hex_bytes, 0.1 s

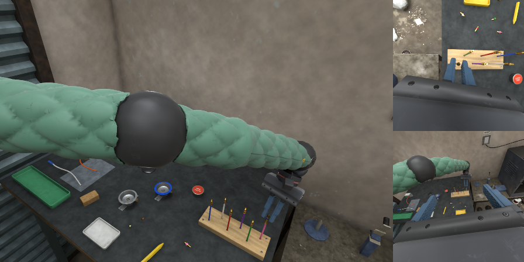R -16 167 32, 44 34 83, 89 -5 -45, 110. L 257 585 443, -33 87 -37, -74 0 67, 15. Camera 727, 3 54 84, 100 -6 0

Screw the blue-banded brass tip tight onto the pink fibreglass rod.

8007FF8018008008000008048018059507F8594DD5
